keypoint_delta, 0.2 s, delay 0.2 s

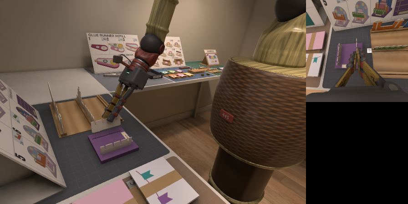R -115 284 485, -43 78 -45, -59 13 79, 1. Camera 356, 3 42 91, 100 -8 0

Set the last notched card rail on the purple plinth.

R503508496494500505500499498
